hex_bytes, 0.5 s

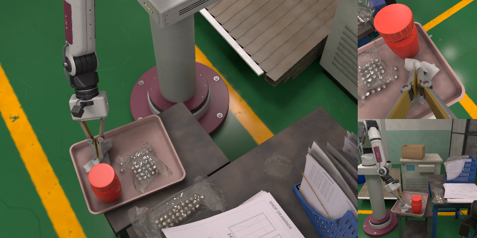R -298 1207 633, 6 81 -59, -100 0 -10, 2. Camera 1233, -5 85 52, 100 5 0

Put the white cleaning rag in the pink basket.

7FC8008058008008009E5
